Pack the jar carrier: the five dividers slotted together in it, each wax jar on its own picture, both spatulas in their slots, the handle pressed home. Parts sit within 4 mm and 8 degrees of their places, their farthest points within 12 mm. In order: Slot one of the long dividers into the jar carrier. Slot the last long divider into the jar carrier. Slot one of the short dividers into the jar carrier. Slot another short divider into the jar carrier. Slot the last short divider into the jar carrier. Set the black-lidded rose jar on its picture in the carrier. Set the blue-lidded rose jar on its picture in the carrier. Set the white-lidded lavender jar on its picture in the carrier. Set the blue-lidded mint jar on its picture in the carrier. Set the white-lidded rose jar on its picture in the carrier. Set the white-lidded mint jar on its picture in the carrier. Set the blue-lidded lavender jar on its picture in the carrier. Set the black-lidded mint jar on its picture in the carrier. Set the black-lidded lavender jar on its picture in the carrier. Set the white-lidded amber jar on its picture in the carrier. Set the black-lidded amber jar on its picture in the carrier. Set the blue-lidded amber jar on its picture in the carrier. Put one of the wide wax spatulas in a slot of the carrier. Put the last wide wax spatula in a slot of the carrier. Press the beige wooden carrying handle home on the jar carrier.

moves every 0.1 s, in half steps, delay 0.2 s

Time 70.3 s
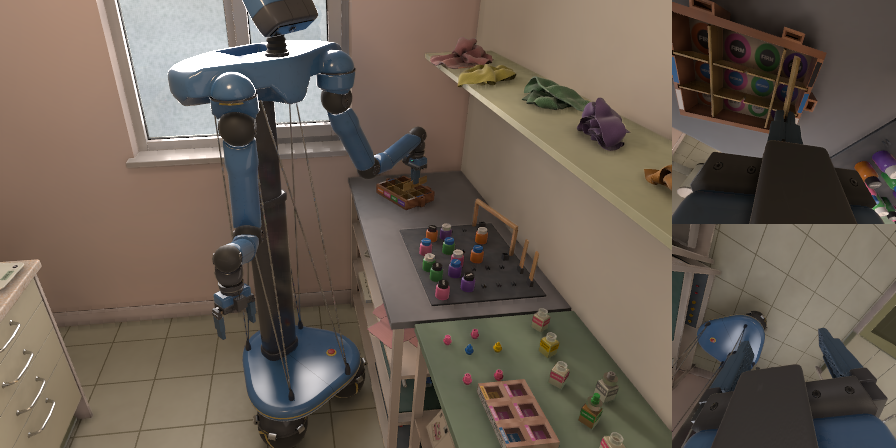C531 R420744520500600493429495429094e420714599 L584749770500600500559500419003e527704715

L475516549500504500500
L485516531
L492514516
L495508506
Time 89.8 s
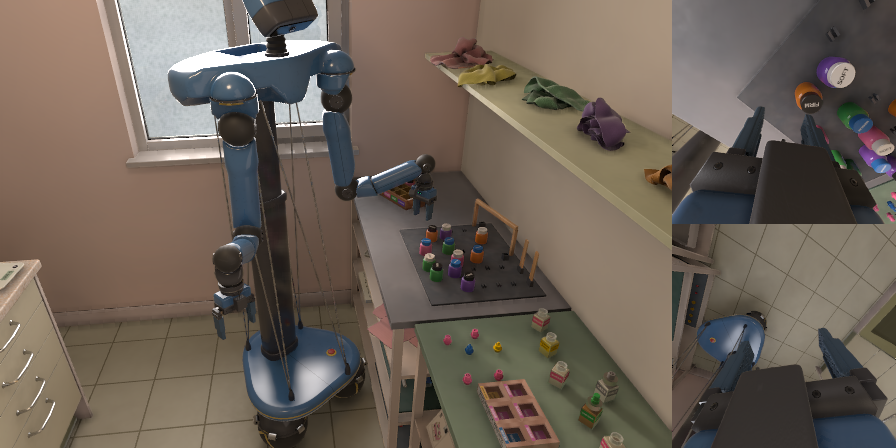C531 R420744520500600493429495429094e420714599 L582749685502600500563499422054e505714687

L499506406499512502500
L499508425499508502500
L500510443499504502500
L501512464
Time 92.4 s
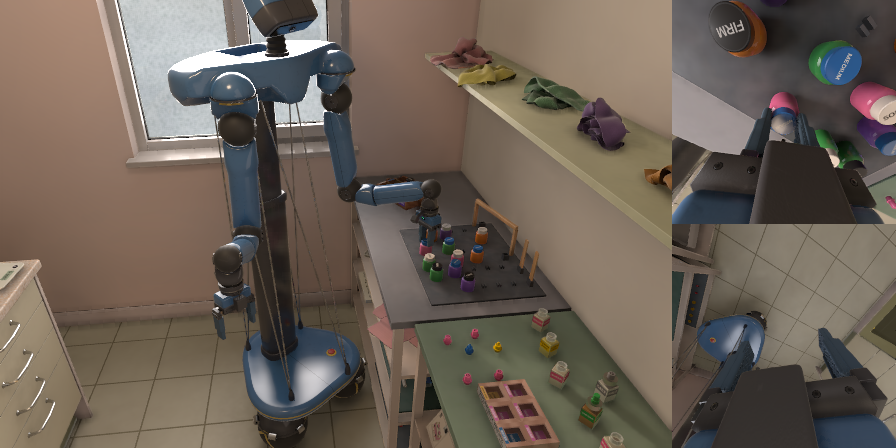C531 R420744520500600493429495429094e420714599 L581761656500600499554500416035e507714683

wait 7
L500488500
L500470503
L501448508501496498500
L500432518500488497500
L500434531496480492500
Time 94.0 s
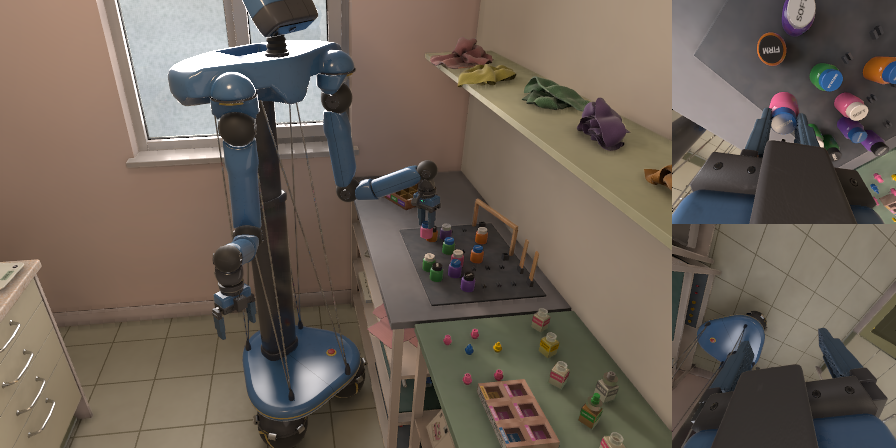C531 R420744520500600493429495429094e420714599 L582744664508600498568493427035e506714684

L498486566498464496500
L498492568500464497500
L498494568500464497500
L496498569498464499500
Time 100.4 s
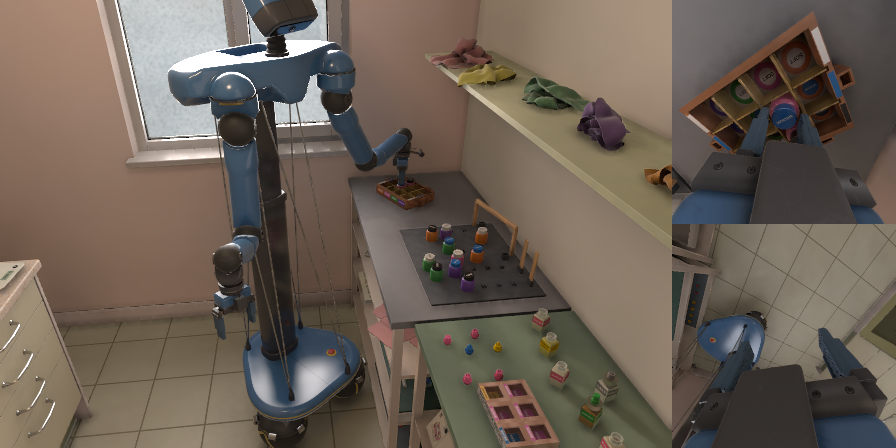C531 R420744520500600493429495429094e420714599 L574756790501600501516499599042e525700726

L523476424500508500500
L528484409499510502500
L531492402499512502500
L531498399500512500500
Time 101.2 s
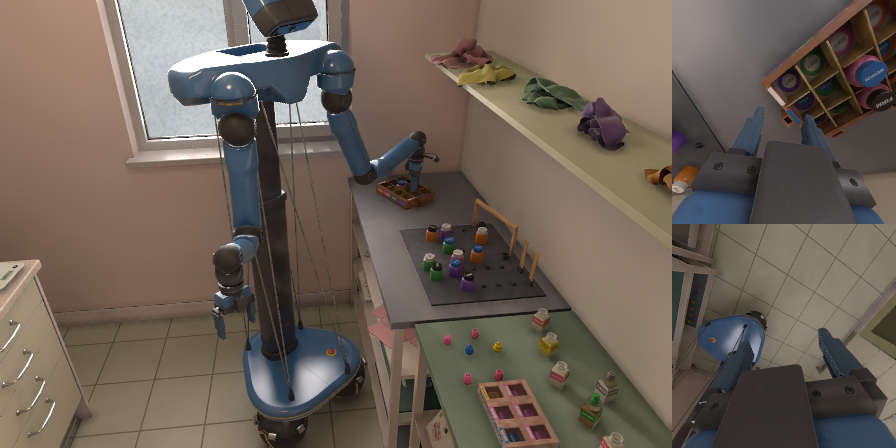C531 R420744520500600493429495429094e420714599 L585749755501600501529499596054e523708708

L532500400500512500500
L531500399498512499500
L531500399498512499500
L532500400500514500500
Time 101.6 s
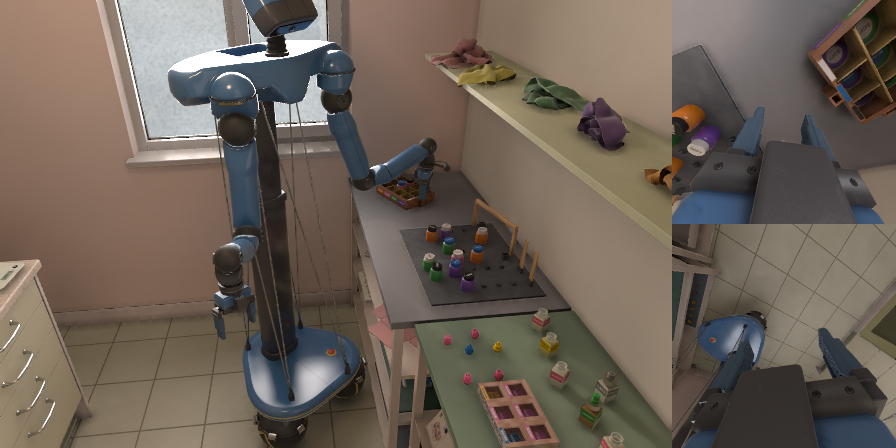C531 R420744520500600493429495429094e420714599 L592749732500600501539499592054e522710700

L532498400499514502500
L532498400497512500500
L532500400498512499500
L528504409500512500500
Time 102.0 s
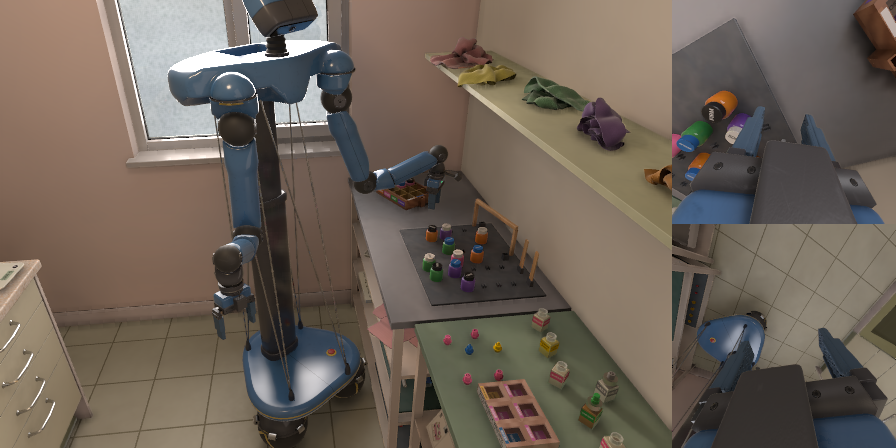C531 R420744520500600493429495429094e420714599 L599749710500600501548499588054e523710694

L524506419500510500500
L520506434
L516508451498502499500
L510512469
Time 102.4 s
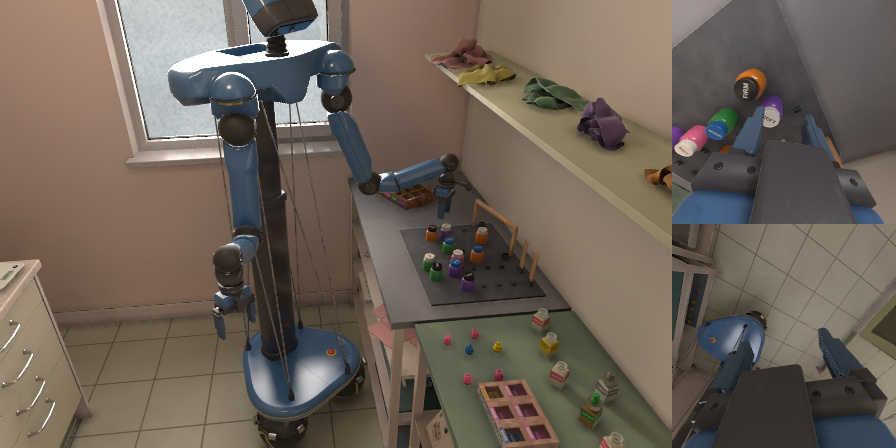C531 R420744520500600493429495429094e420714599 L605750690500600501555499584054e527709688

L505512484
L502508494
hold
hold
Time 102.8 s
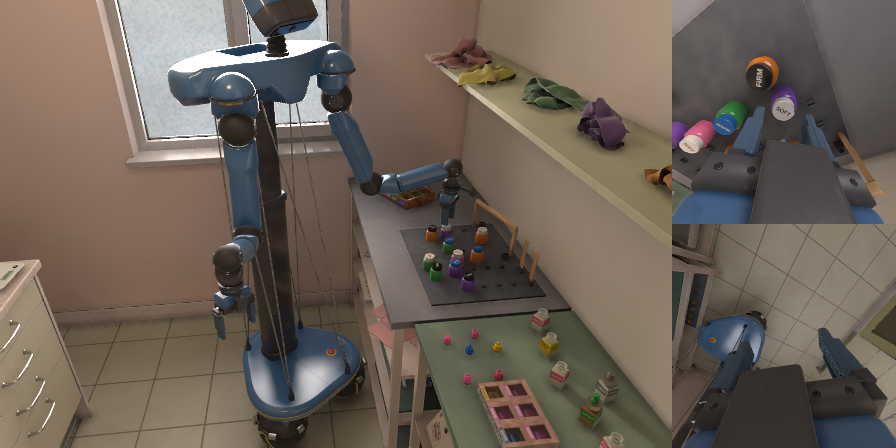C531 R420744520500600493429495429094e420714599 L607752684500600501555499584054e528708686

hold
hold
L500510500
L500522500499500502500
L500530500
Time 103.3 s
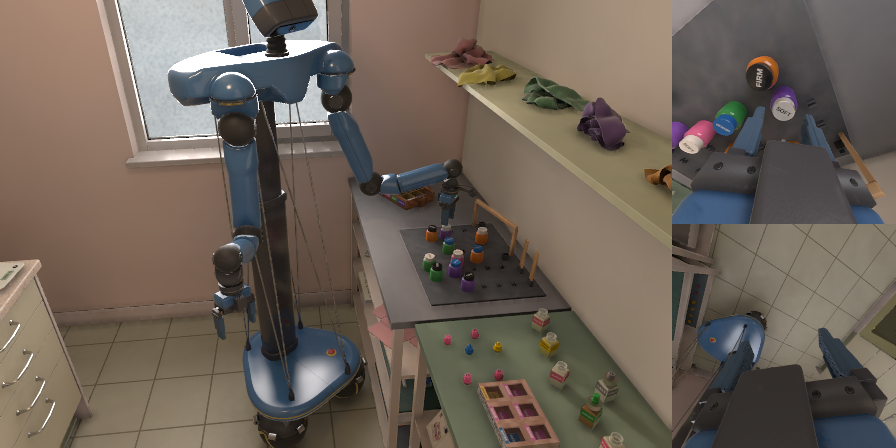C531 R420744520500600493429495429094e420714599 L607752684501600500555499584054e528708686

L500530500
L497526500
L497518500
L500508500
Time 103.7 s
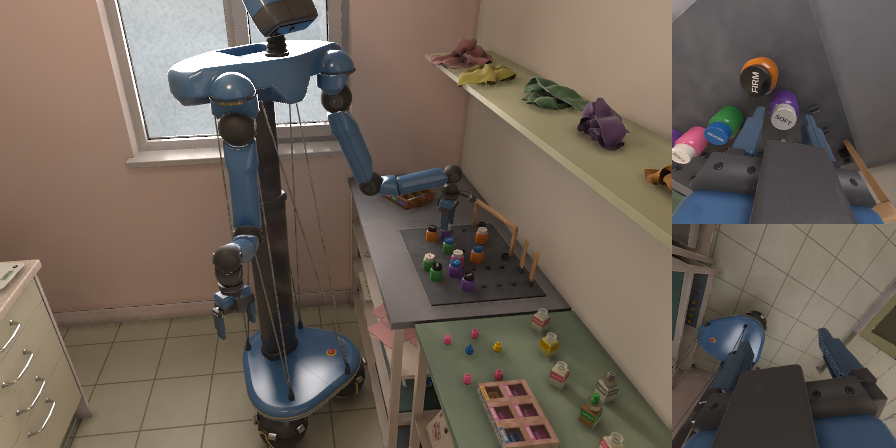C531 R420744520500600493429495429094e420714599 L607759684500600500555500584054e528709686

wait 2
L500500500500500500460
L500500500500500500460
L500500500500500500460
hold
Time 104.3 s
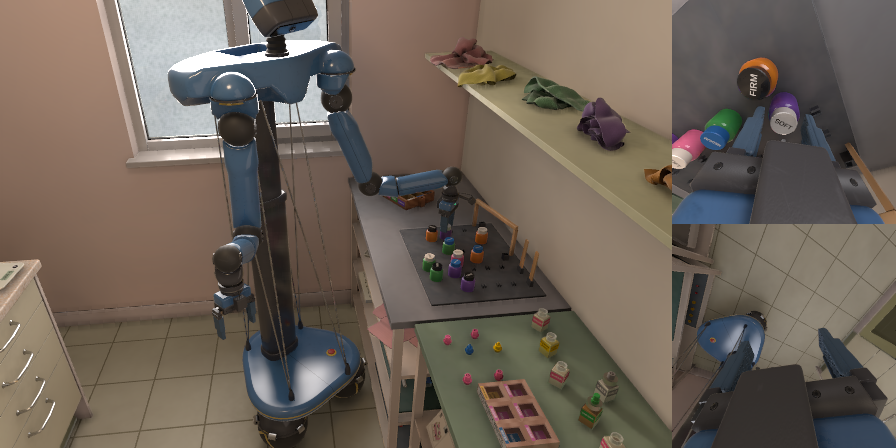C531 R420744520500600493429495429094e420714599 L607761684500600500555500584054e527709686

L500498500500500500461
hold
hold
hold
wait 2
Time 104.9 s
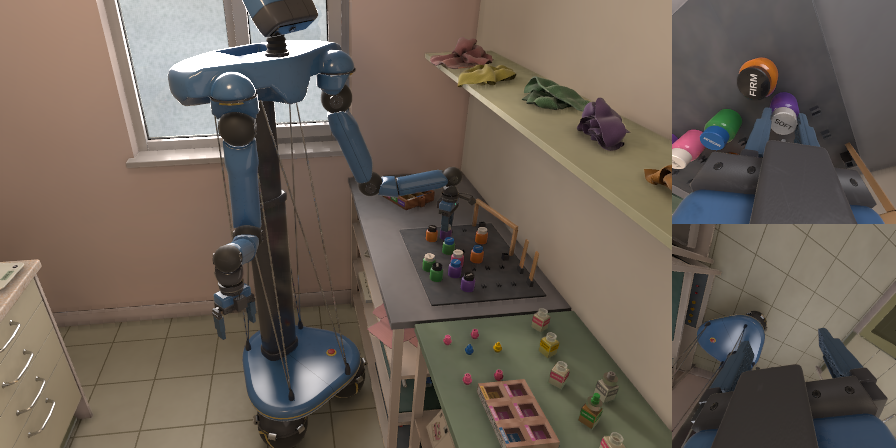C531 R420744520500600493429495429094e420714599 L607761684500600500555500584035e527709686

hold
hold
hold
L499498502
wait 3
L498486499
L499470502
L496450507500508500500
L493434515500516500500
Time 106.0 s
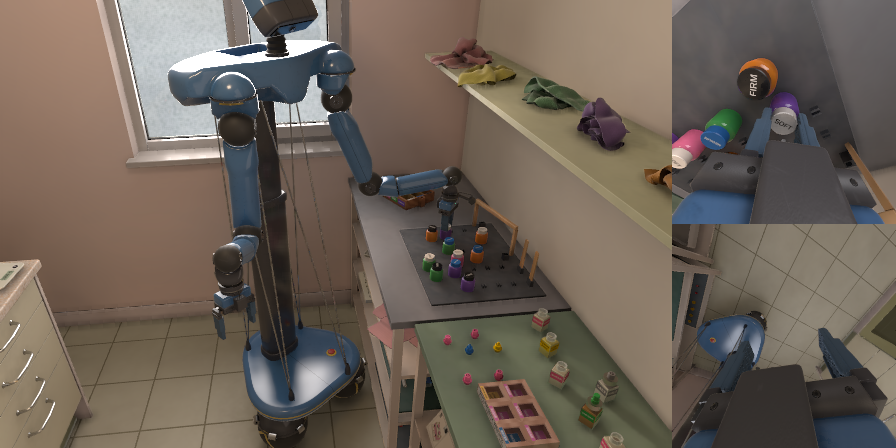C531 R420744520500600493429495429094e420714599 L607760684500600500555500584035e527709686

L489436527500524500500
L485448537500532497500
L485462544501536493500
L484470549502536491500
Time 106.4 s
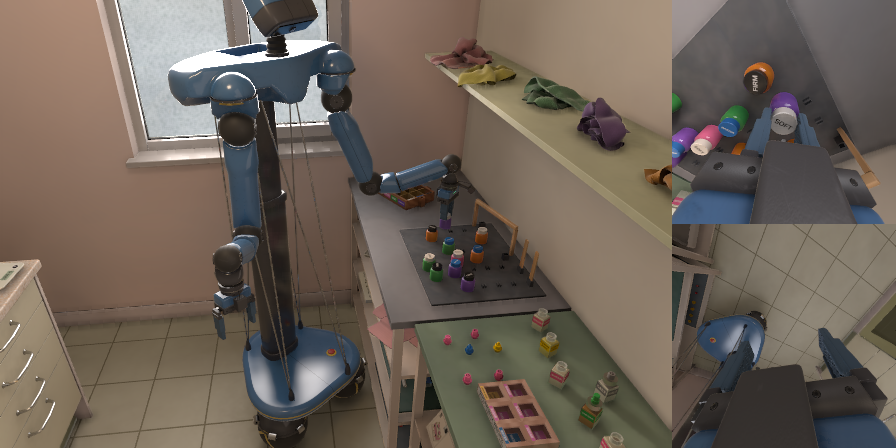C531 R420744520500600493429495429094e420714599 L605747688500600500564500577035e528709687

L483478553505534491500
L480484556506534492500
L477490556505536494500
L479492558505536497500
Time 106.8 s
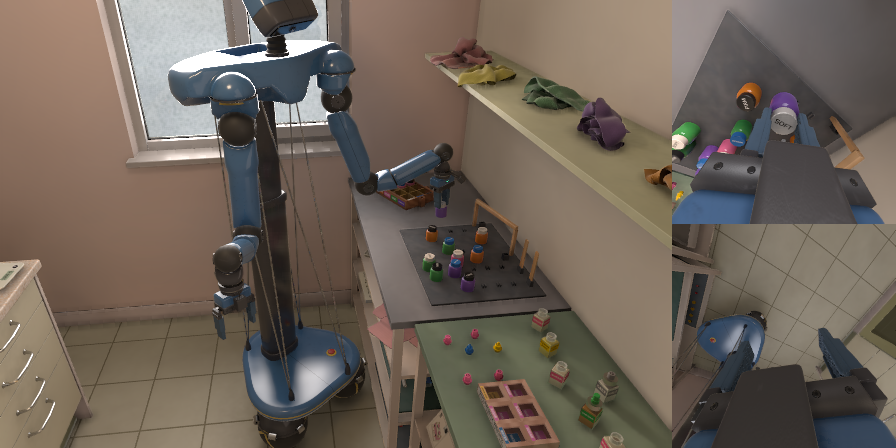C531 R420744520500600493429495429094e420714599 L602740698507600501582494557035e524710690

L478496559506536499500
L478498559507538501500
L476500558506538502500
L475498559506536502500
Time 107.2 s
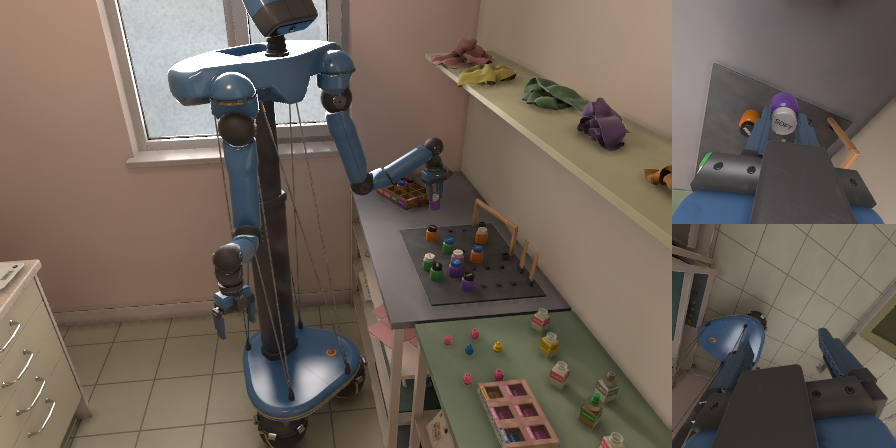C531 R420744520500600493429495429094e420714599 L597739711510599502594490532035e519711693

L476498561506536502500
L478500559506536502500
L476500558506536502500
L476498558506536502500
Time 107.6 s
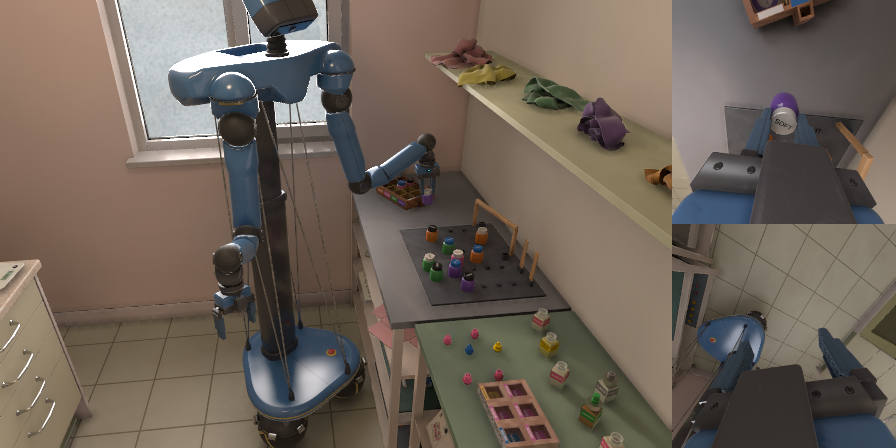C531 R420744520500600493429495429094e420714599 L592739724509599504599490504035e517711695

L475498559505536504500
L475498559505536504500
L476498558505538504500
L478500559505538504500
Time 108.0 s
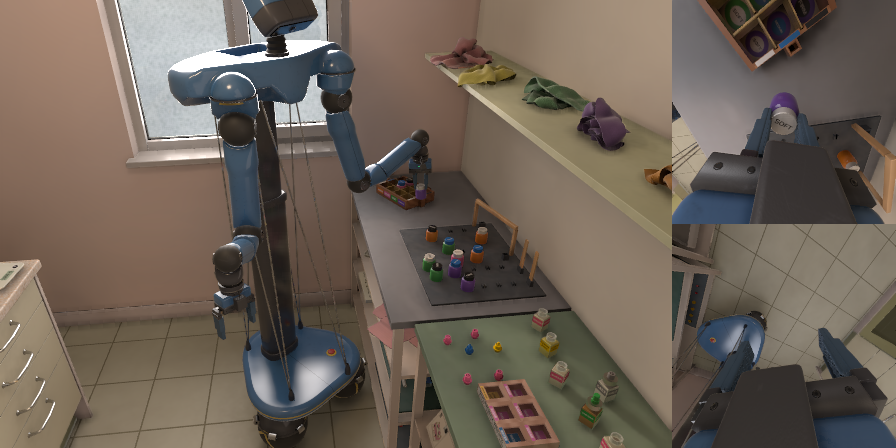C531 R420744520500600493429495429094e420714599 L586739737509600505597493476035e517711699

L476502561503536505500
L475504559502534507500
L475506552499524507500
L480508543498512506500
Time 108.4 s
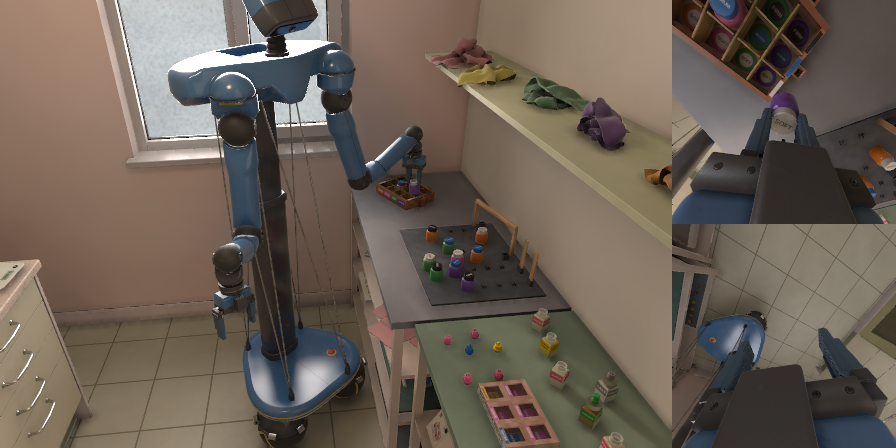C531 R420744520500600493429495429094e420714599 L581739751507600505586497450035e517710703

L486510530496504505500
L492510516496502505500
L496506505
hold
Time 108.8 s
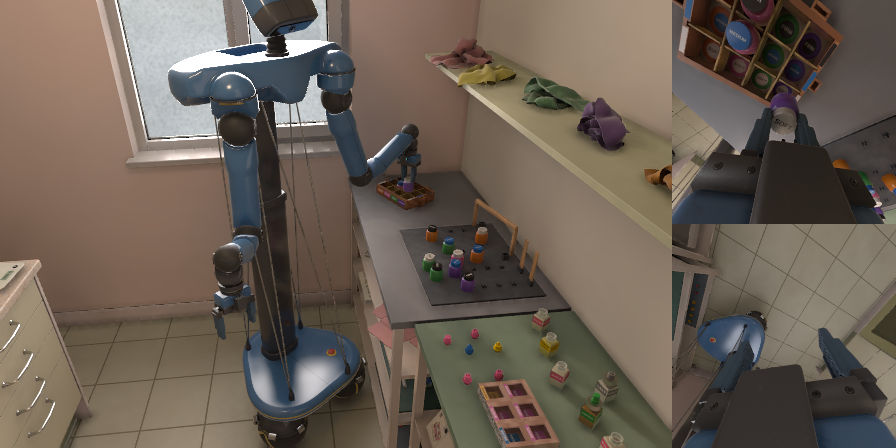C531 R420744521500600493429495429094e420714599 L577741760503600502580499440035e519709708

hold
L500498500
hold
hold
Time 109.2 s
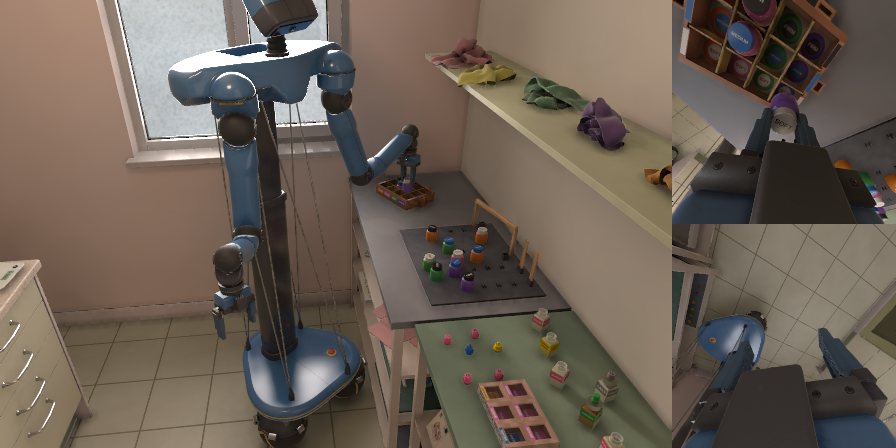C531 R420744520500600493429495429094e420714599 L576742761502600502579500439035e519709709

hold
L501514498499498502500
L503528500497498503500
L503530500497500503500
L500528500
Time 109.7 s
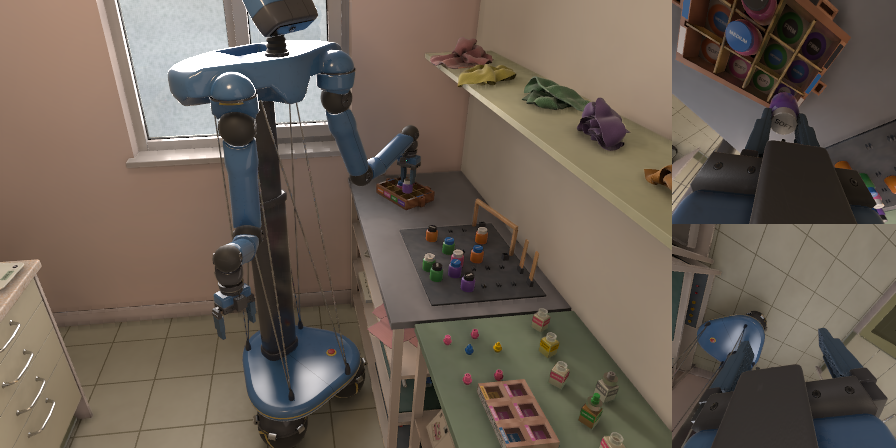C531 R420744520500600493429495429094e420714599 L577745761501600501580500440035e519709709

L500528500
L498526499
L498528499
L500532500
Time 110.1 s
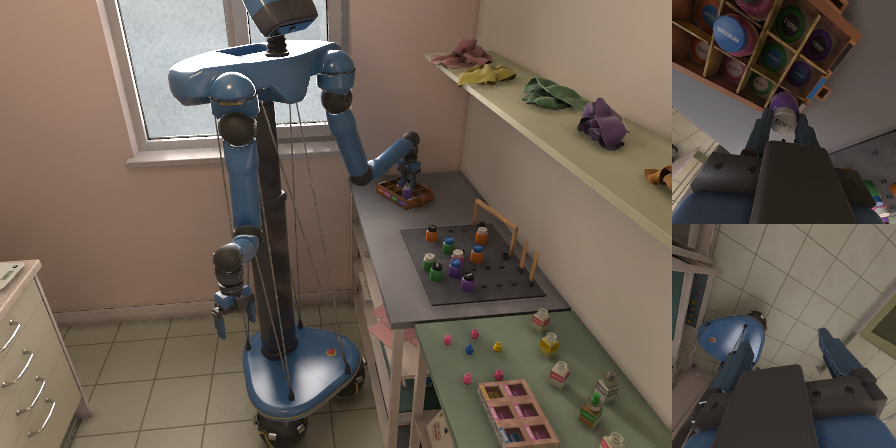C531 R420744521500600493429495429094e420714599 L577751761500600500580500440035e519709708

L500528500
L500522500
L500514500
L500510500500500500510
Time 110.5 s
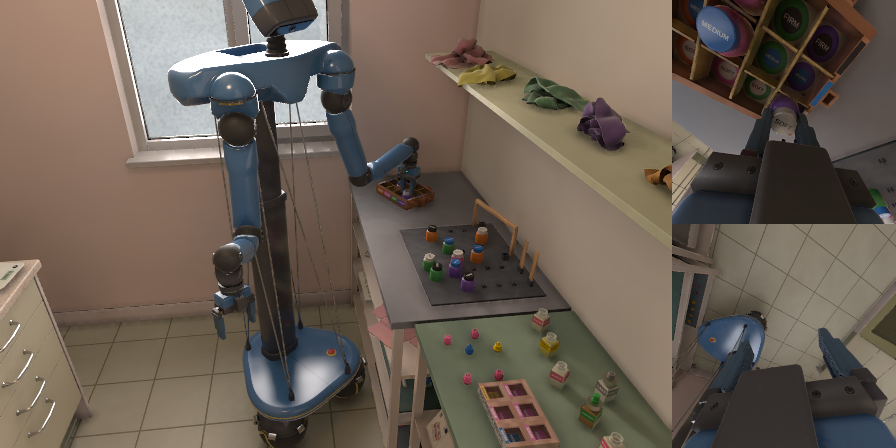C531 R420744520500600493429495429094e420714599 L577758761500600500580500440035e518709708

L500504500500500500507
hold
hold
hold
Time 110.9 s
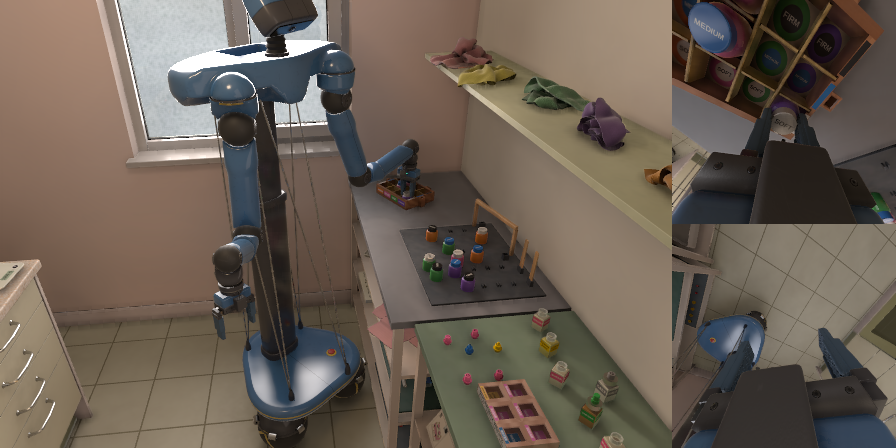C531 R420744520500600493429495429094e420714599 L577760761500600500580500440042e518709707

hold
hold
hold
L500486500
L500472500500500500512
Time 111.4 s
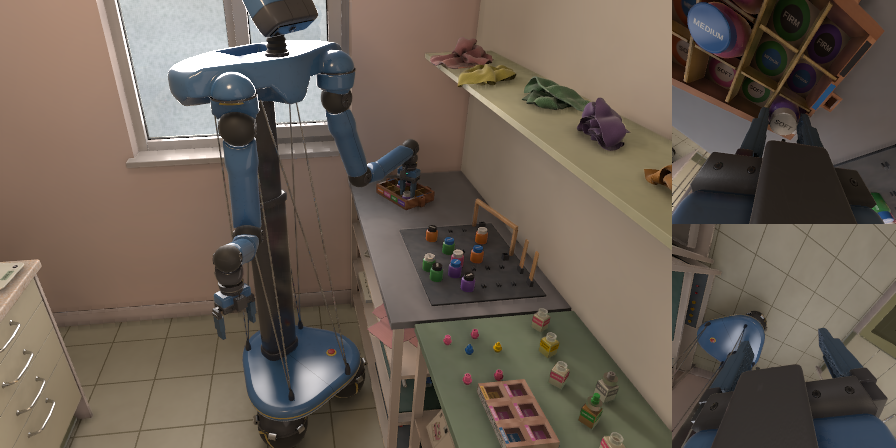C531 R420744520500600493429495429094e420714599 L577760761500600500580500440042e518709707

L502464491
L506462477
L512468450
L518476427
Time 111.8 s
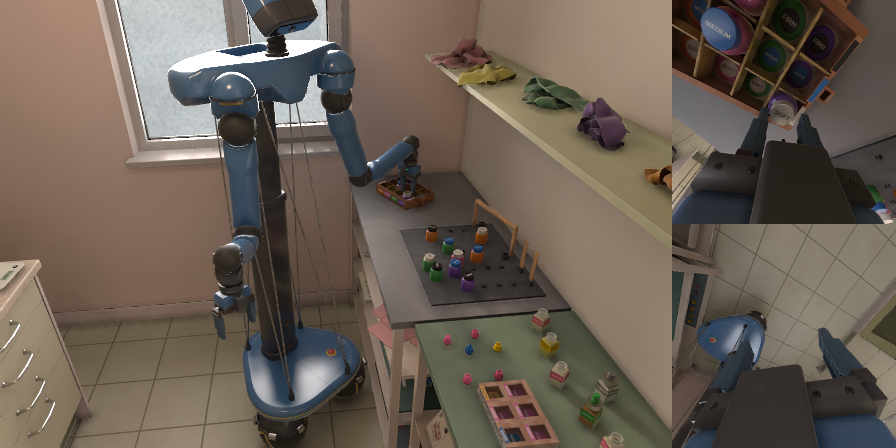C531 R420744521500600493429495429094e420714599 L577754759500600500580500440042e518709707

L522486410
L524492404
L526496402
L527498401
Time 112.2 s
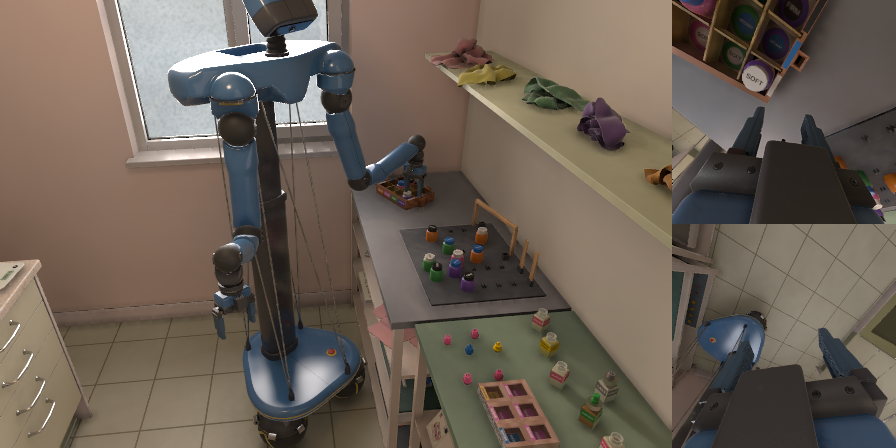C531 R420744520500600493429495429094e420714599 L582749743500600500580501440054e517711702

L527500401
L526500402
L526500402
L527500401
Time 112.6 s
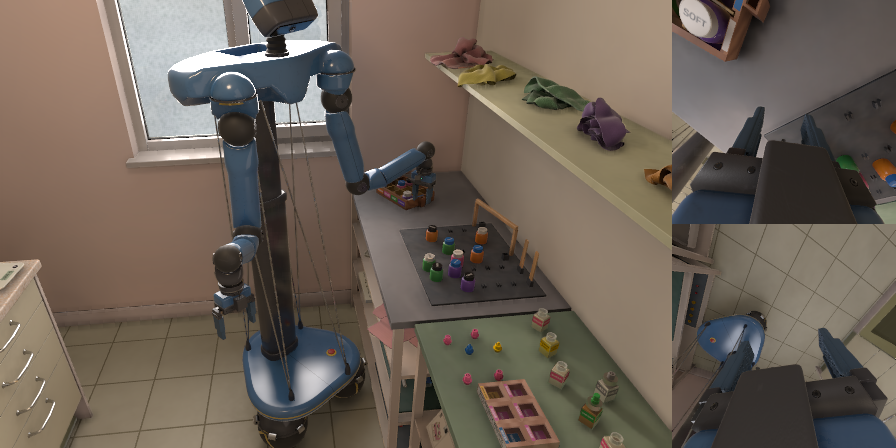C531 R420744520500600493429495429094e420714599 L587749721500600501580501440054e515712695

L527500401
L527500401
L527500401
L527500401
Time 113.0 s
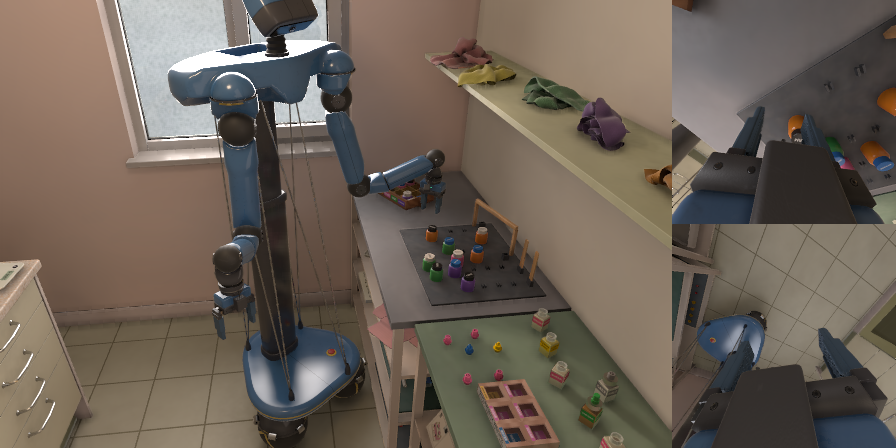C531 R420744520500600493429495429094e420714599 L593749699499600501580501440054e517712690

L527500401
L527500403
L525502412
L521504424
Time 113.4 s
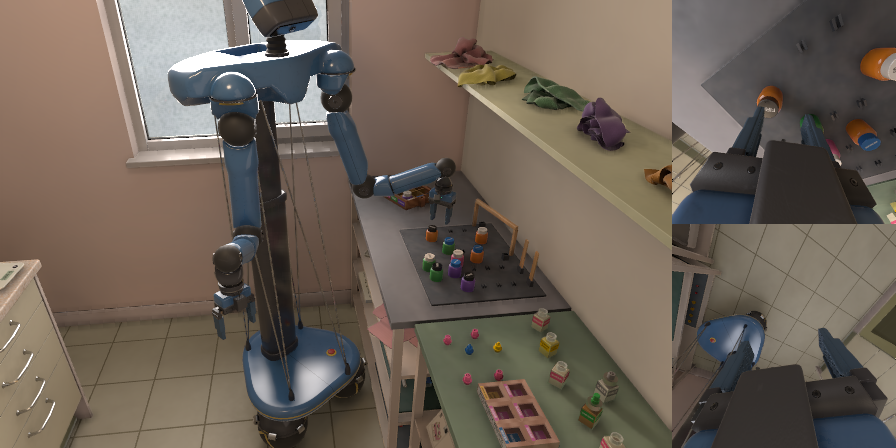C531 R420744520500600493429495429094e420714599 L599749677499600501580501440054e522711685

L516508439
L512510453
L507512469
L503510484
